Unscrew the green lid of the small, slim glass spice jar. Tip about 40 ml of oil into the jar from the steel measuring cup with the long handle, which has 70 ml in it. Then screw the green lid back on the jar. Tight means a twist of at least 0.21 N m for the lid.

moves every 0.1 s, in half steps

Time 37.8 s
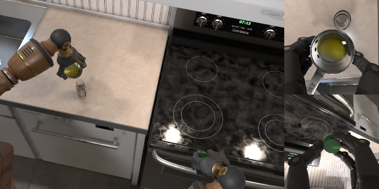C558 R572774358491580559408516465032t500476645i523510646m500525645r477509646e516762275 L443797465505599514440514422068t500544645i523463646m500459646r477465646e381751395

L503498495505500503500
R500500500 L503496495507500507500
R500500500 L505498495507500507500
R500500500 L505498493507500507500
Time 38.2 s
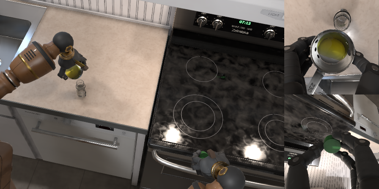C558 R572774358491580559408516465032t500476645i523510646m500525645r477509646e516762275 L444797464502598518439516422068t500544645i523463646m500459646r477465646e382753395

L505496493509500506500
L503496493509500506500
L503496493508500509500
L503498495507500507500
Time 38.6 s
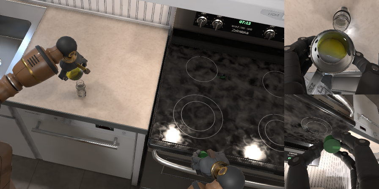C558 R572774358491580559408516465032t500476645i523510646m500525645r477509646e516762275 L445797463496597525438517423068t500544645i523463646m500459646r477465646e383756393

L504500497507500505500
L502500500507500505500
hold
L500498498502500502500
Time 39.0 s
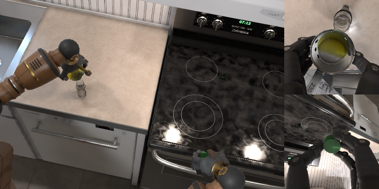C558 R572774358491580559408516465032t500476645i523510646m500525645r477509646e516762275 L445797463493595529438519424068t500544645i523463646m500459646r477465646e384758392

hold
Rr500489495 L500498498500500502500
hold
L500498500502500502500
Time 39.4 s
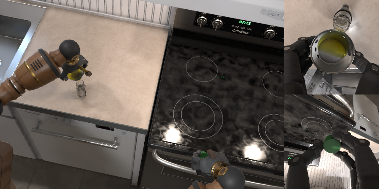C558 R572774358491580559408516465032t500476645i523510646m500525645r477509646e516762275 L445797463492595530438518424068t500544645i523463646m500459646r477465646e384758392

hold
hold
hold
L500498498
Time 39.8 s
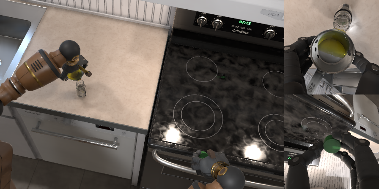C558 R572774358491580559408516465032t500476645i523510646m500525645r477509646e516762275 L445797463492595530437519424068t500544645i523463646m500459646r477465646e384758392

L500498498502500502500
hold
hold
hold
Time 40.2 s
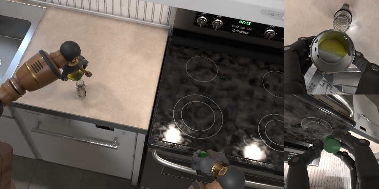C558 R572774358491580559408516465032t500476645i523510646m500525645r477509646e516762275 L445797463491595531437519424068t500544645i523463646m500459646r477465646e385759392

hold
L500498498502500502500
hold
hold
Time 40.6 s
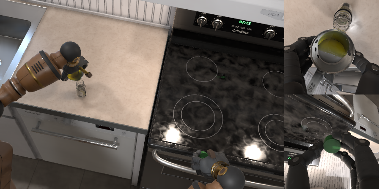C558 R572774358491580559408516465032t500476645i523510646m500525645r477509646e516762275 L445797463490594532437519425068t500544645i523463646m500459646r477465646e385759391

hold
L500498500500500502500
hold
hold
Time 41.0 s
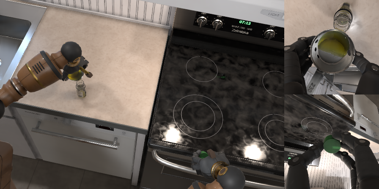C558 R572774358491580559408516465032t500476645i523510646m500525645r477509646e516762275 L445797463490594532437519425068t500544645i523463646m500459646r477465646e386759391

L500498498502500500500
R500498498
L498496498502500502500
R502498498 L502496498
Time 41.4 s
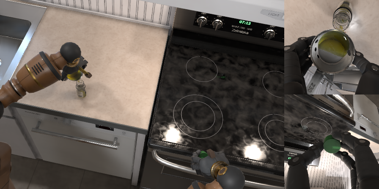C558 R572773358491580559408516465032t500476645i523510646m500525645r477509646e516762275 L444797463489594534437520425068t500544645i523463646m500459646r477465646e385760391

hold
L504500499
hold
R498498498 L498498498502500502500
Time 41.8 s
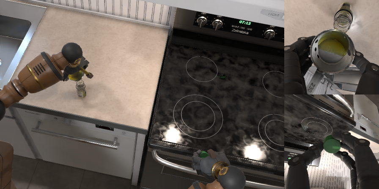C558 R573774358491580559408516465032t500476645i523510646m500525645r477509646e516762275 L445797463489593534437519425068t500544645i523463646m500459646r477465646e386760391

hold
R498498500 L498498498
hold
hold
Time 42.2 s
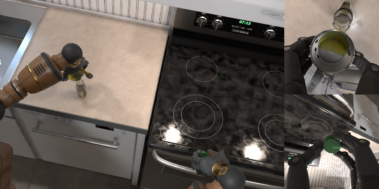C558 R572774358491580559408516465032t500476645i523510646m500525645r477509646e516762275 L445797463488593534437520425068t500544645i523463646m500459646r477465646e386760391

L500498500502500502500
hold
hold
hold
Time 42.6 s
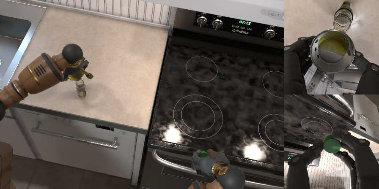C558 R572774358491580559408516465032t500476645i523510646m500525645r477509646e516762275 L445797463488593535437520425068t500544645i523463646m500459646r477465646e386761390

R500500498 L500498498502500502500
hold
L500498498
hold
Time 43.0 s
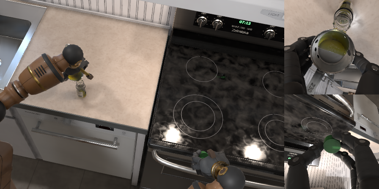C558 R572774358491580559408516465032t500476645i523510646m500525645r477509646e516762275 L445797462487592536436520425068t500544645i523463646m500459646r477465646e386761390

hold
L500498498502500502500
hold
Ri500489496m500481494r500489495
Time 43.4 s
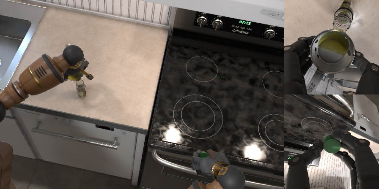C558 R572774358491580559408516465032t500476645i523510646m500525645r477509646e516762275 L445797462486592537436520426068t500544645i523463646m500459646r477465646e386761390

hold
L500498500502500502500
hold
L500498498
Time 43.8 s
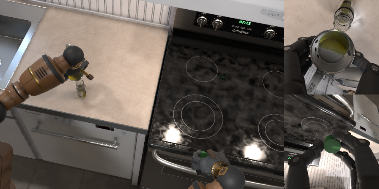C558 R572774358491580559408516465032t500476644i523511646m500526645r477509646e516762275 L445797463486591538436521426068t500544645i523463646m500459646r477465646e387762390

L500498498500500502500
L500498498
L500498498502500502500
R498498498
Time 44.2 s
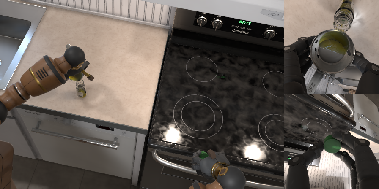C558 R572774357491580559408516465032t500476644i523511646m500526645r477509646e516762275 L445797462484591539436521426068t500544645i523463646m500459646r477465646e387762389

L500496498
L500498500
L500500500502500502500
hold
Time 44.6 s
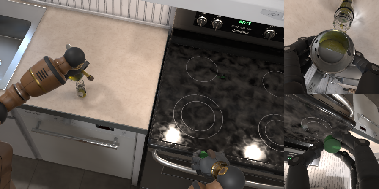C558 R572774358491580559408516465032t500476644i523511646m500526645r477509646e516762275 L445797462484590540436521426068t500544645i523463646m500459646r477465646e387763389

hold
hold
hold
R499498496
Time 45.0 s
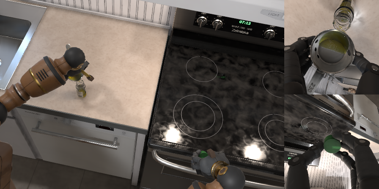C558 R572774358491580559408516464032t500476644i523511646m500526645r477509646e516762275 L445796462484590540436521426068t500544645i523463646m500459646r477465646e387763389

hold
hold
Ri500488495
hold
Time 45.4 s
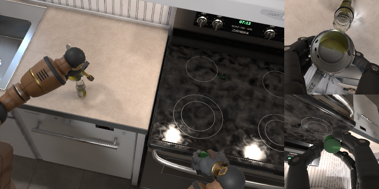C558 R572774358491580559408516465032t500476644i523511646m500526645r477509646e516762275 L445796462484590540436521426068t500544645i523463646m500459646r477465646e387763389

L500498498502500502500
hold
hold
L500498500500500502500
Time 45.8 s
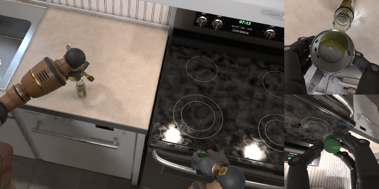C558 R572774358491580559408516465032t500476644i523511646m500526645r477509646e516762275 L445796462483590541436521426068t500544645i523463646m500459646r477465646e388763389

hold
L500498498502500502500
hold
L502498498
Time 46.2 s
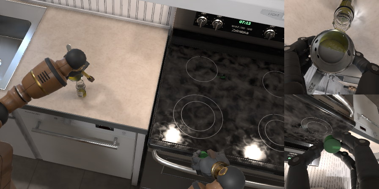C558 R572774358491580559408516465032t500476644i523511646m500526645r477509646e516762275 L445796462482589542435521427068t500544645i523463646m500459646r477465646e388764388

L502498498502500500500
L500498498502500502500
hold
L500498500502500502500
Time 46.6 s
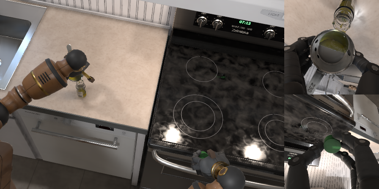C558 R572774358491580559408516465032t500476644i523511646m500526645r477509646e516762275 L445796462481588543435522427068t500544645i523463646m500459646r477465646e389764388

hold
L502498498502500502500
hold
L500496498502500502500
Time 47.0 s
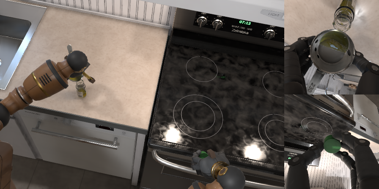C558 R572774358491580559408516465032t500476644i523511646m500526645r477509646e516762275 L446796462480588544435522427068t500544645i523463646m500459646r477465646e389765387

hold
L500498498502500502500
hold
L500500498500500502500
